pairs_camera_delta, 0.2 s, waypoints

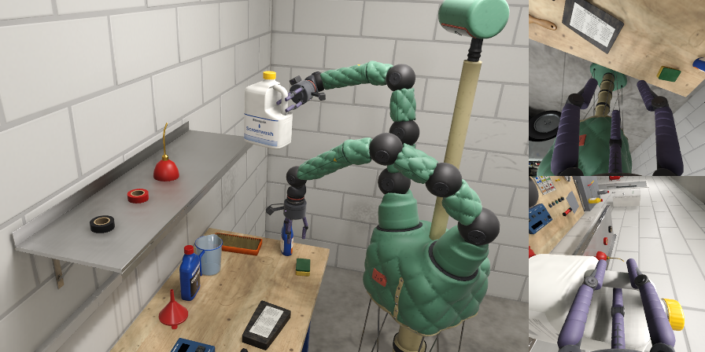R 76 -265 1639, -57 47 -67, 36 -60 -72, 35. L 108 227 1688, -3 92 39, -54 -34 77, 66. Camera 1230, 3 -92 -40

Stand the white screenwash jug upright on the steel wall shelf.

R: position x=-61 y=-23 z=+11 rotation rx=+0.6 ry=-1.2 rz=+1.2 grip=-35 | L: position x=+0 y=+0 z=+0
